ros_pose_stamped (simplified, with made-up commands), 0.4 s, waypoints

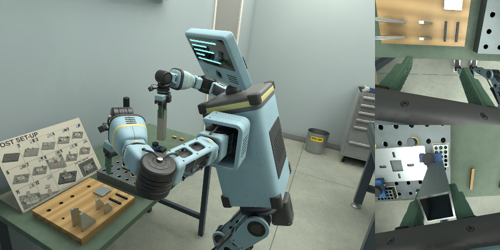R 497 -100 252, 0 0 -100, 13 -99 0, 40. L 379 405 205, 13 -3 -99, -22 -98 0, 79. Base. Camera -217 1086 719, 40 -85 -35, -89 -45 6
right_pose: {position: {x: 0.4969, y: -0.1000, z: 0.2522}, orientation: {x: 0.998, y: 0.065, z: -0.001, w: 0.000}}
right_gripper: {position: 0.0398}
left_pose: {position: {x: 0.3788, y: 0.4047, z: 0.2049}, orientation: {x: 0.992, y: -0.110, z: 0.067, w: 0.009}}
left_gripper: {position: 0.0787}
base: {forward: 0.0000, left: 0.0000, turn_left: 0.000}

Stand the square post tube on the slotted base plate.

right_pose: {position: {x: 0.5163, y: 0.0179, z: 0.2521}, orientation: {x: 1.000, y: -0.001, z: 0.001, w: -0.002}}
right_gripper: {position: 0.0298}
left_pose: {position: {x: 0.3785, y: 0.4047, z: 0.2052}, orientation: {x: 0.992, y: -0.110, z: 0.068, w: 0.009}}
